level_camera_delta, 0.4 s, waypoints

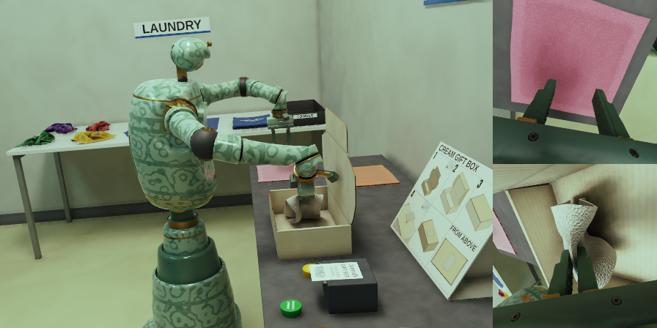R 139 540 1458, -2 79 62, 1 62 -79, 8. L 114 504 2052, 0 100 -1, -100 0 -2, 49. Base. Camera 638, -2 27 96, 100 8 0

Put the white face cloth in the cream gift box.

R501524465500500500497 L500500500 B500500500
